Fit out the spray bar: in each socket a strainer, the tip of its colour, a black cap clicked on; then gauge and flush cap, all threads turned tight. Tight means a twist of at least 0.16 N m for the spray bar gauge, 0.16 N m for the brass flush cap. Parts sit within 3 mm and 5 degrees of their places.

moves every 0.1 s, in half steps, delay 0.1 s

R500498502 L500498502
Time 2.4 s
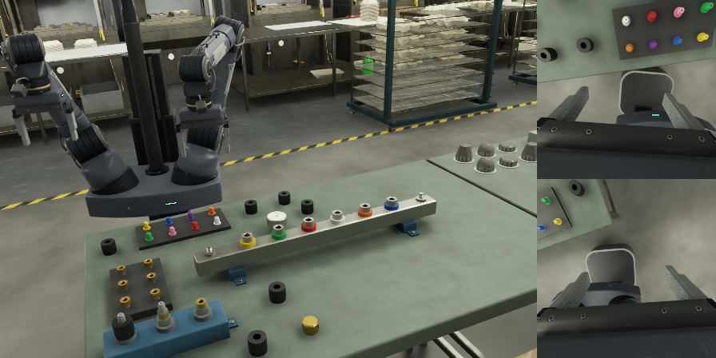C524 R349592531500600500401500487110e310543599 L445613547500600500401500487110e461543623

R500496502 L500496502
R500488502e500488500 L500488502e500488500
R500476502e500474500 L500474502e500474500
R500462502e500462500 L500462502e500462500
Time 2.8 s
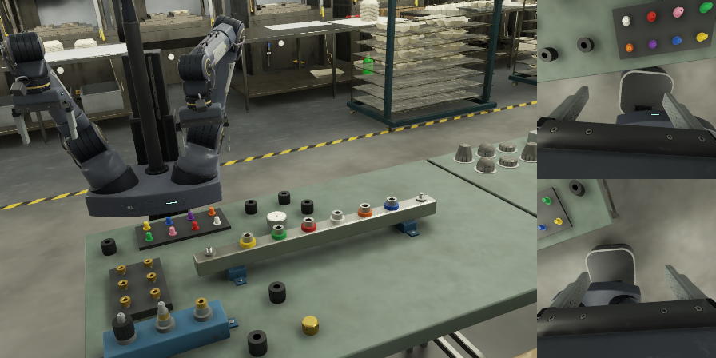C524 R349591531500600500401500487110e310543598 L445612547500600500401500487110e461543623

R500452502e500458500 L500454502e500458500
R500444502e500456498 L500444502e500456500
R500446502e500456498 L500444502e500456500
R500452502e500458498 L500452502e500458500
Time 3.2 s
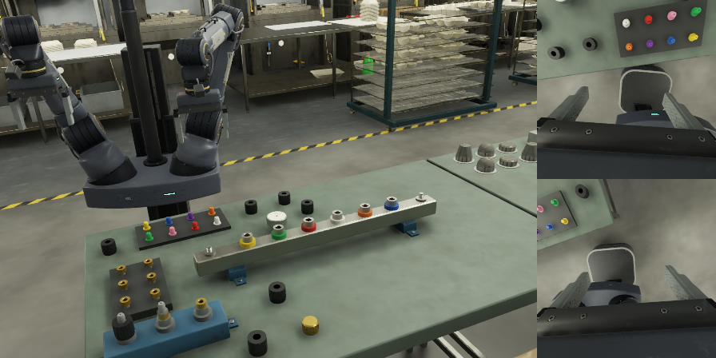C524 R349582531500600500401500487110e310534598 L445603547500600500401500487110e461534623

R500460502e500458500 L500460502e500458498
R500458502e500456500 L500458502e500456498
R499456504e500456500 L500458502e500456500
R499454504e500456500 L500456502e500456500
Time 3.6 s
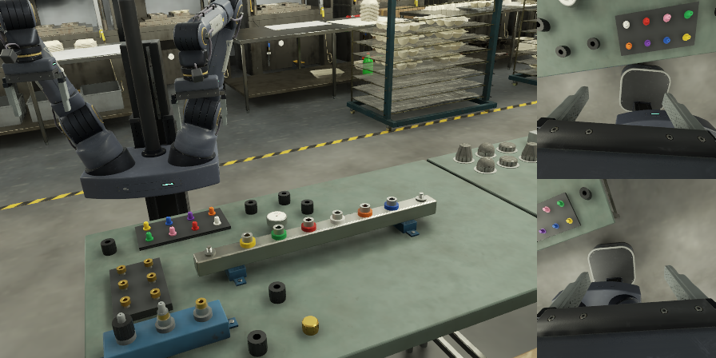C524 R349572531500600500401500487110e310525598 L445592547500600500401500487110e461525623

R500452502e500454500 L500452502e500454500
R500454502e500454500 L500452502e500454500
R500456502e500456500 L500456502e500456500
R500454502e500456500 L500456502e500456500
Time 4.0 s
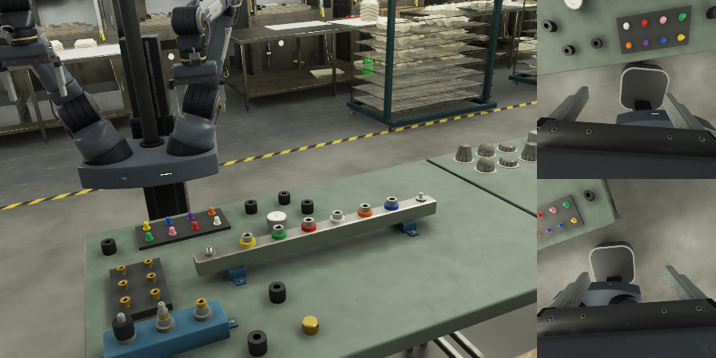C524 R349563531500600500401500487110e310516598 L445584547500600500401500487110e461516623

R500454502e500454500 L500456502e500454500
R500456502e500456500 L500456502e500456500
R500458502e500458500 L500456502e500456500
R500456502e500458500 L500456502e500458500
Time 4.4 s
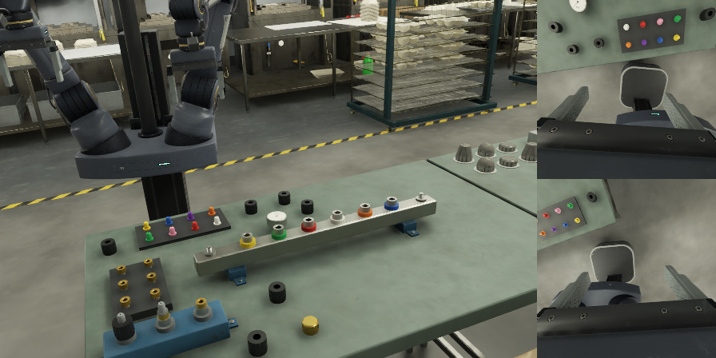C524 R349553531500600500401500487110e310507598 L445574547500600500401500487110e461507623

R500462502e500458500 L499462504e500458500
R500470502e498460502 L499470504e500460498
R499484504e498474502 L500484502e500474498
hold
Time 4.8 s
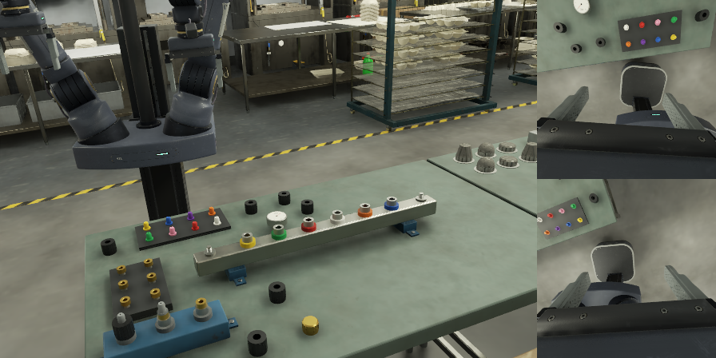C524 R349547531500600500401500487110e310498598 L445568547500600500401500487110e461498623

hold
hold
hold
hold
B502504501
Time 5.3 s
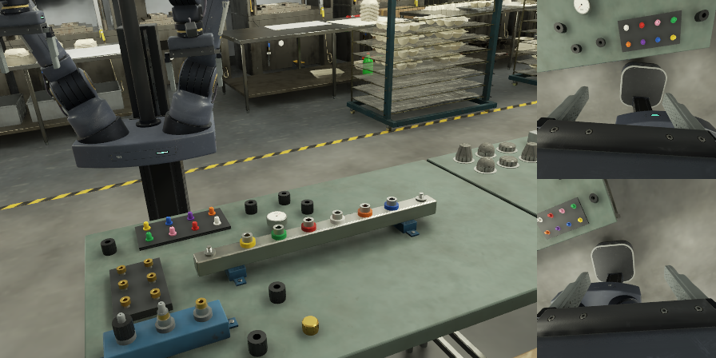C524 R349546531500600500401500487110e310497599 L445567547500600500401500487110e461497623

B505511503
B509519506
B514527509
B518535511
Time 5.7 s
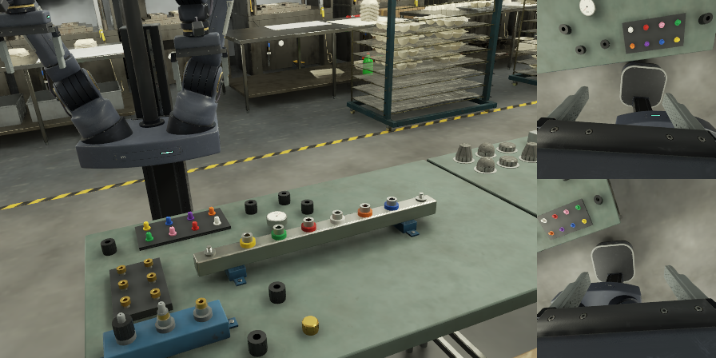C524 R355546529500600500401500486110e314497597 L451567546500600500401500486110e465497622

B520542512
B523549514
B526554516
B528558518
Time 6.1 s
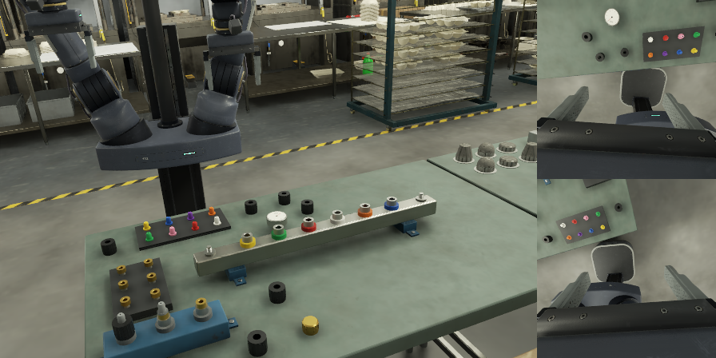C524 R378546522500600500402500482110e333497589 L474567542500600500402500483110e483497619

B529563519
B530564520
R501498504 B531566520
B532567521
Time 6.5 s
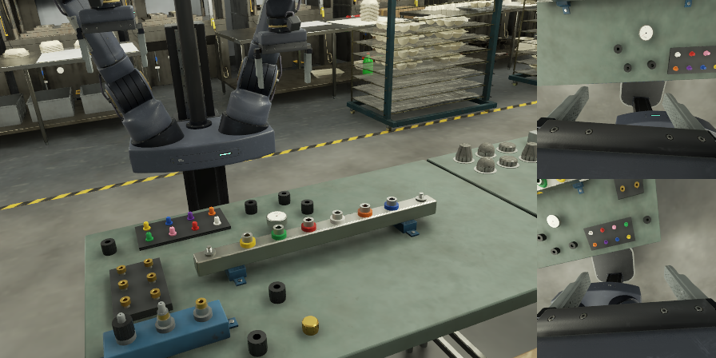C524 R412546514500600500403500477110e362497578 L506567539500600500403500477110e510497616

B532568520
B531566520
B531564519
B529560519
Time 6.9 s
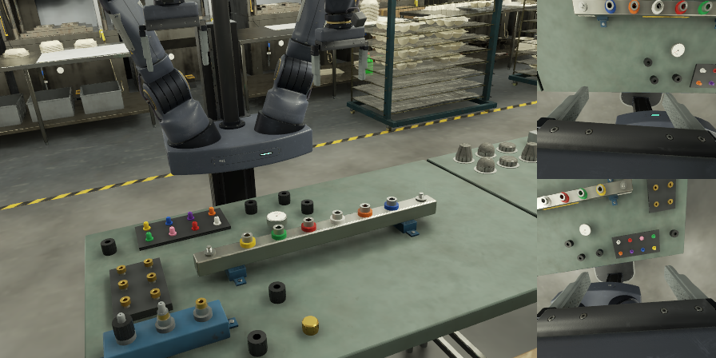C524 R448546507500600500404500471110e394497568 L540567537500600500404500472110e540497615

B526554517
B523549515
B521544513
B518537511
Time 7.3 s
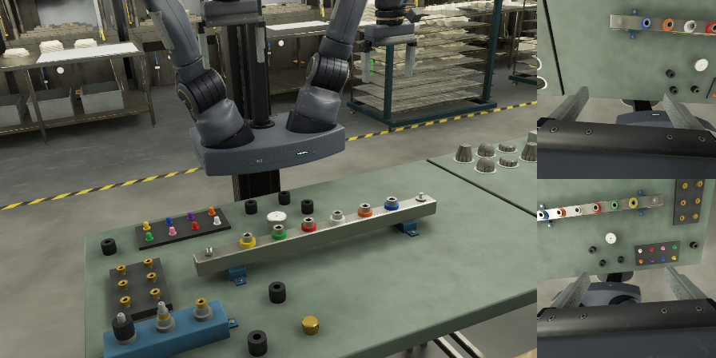C524 R475546503500600500406500467110e422497561 L566567537500600500405500468110e565497615

B515530509
B511522507
B507514504
hold
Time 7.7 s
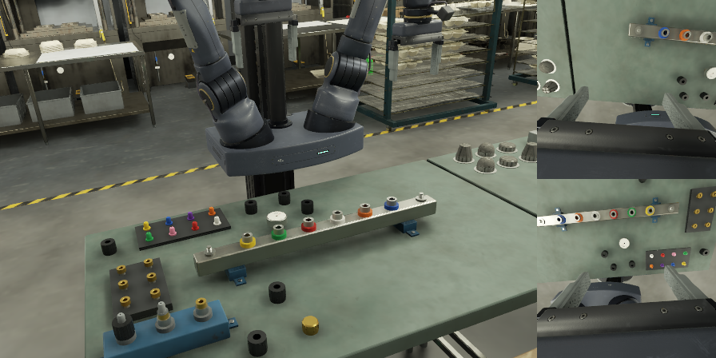C524 R492546501500600500406500465110e438497557 L582567538500600500406500465110e580497615

hold
hold
R486506491500500500460 B500500500
R476516478500500500460
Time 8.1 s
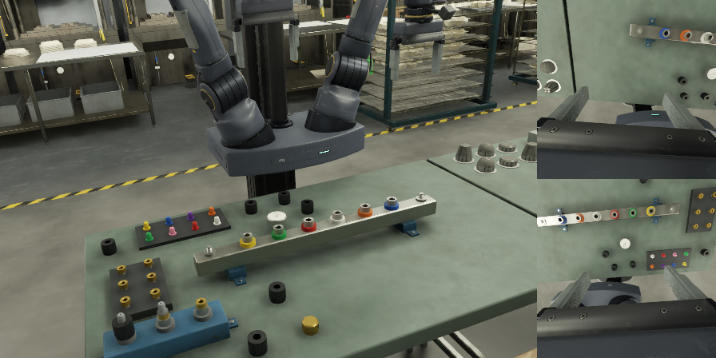C524 R493546501500600500407500464110e440497557 L583567538500600500406500465110e581497615

R457528462500500500460
R443536453
R430544444
R425550439500500500460
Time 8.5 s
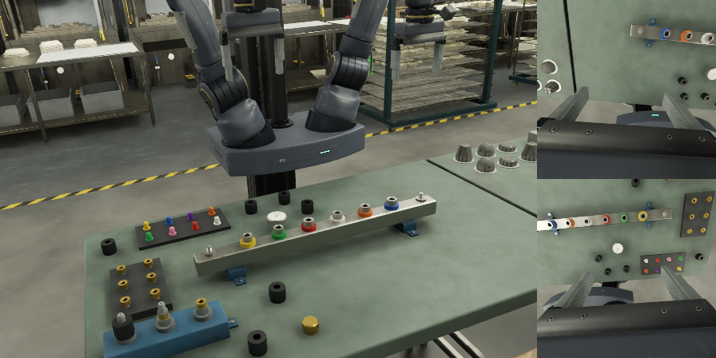C524 R484552492500600500407500464093e439498556 L584567538500600500406500465110e581497615

R424556436500500500460
R426558437498500500461
R426560437
R427560439
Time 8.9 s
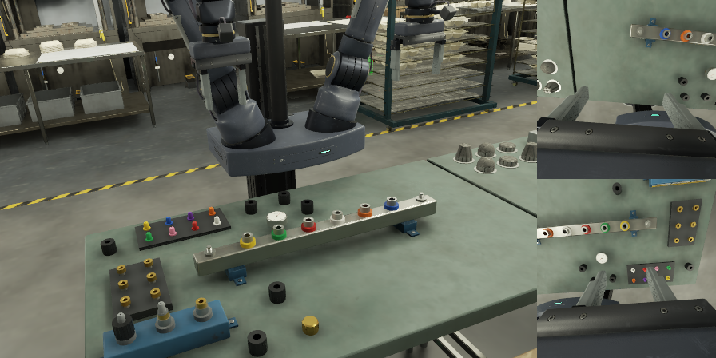C524 R471563480501600500407501464059e439499552 L584567538500600500406500465110e581497615

R429564439
R429568441
R433570442
R434572445
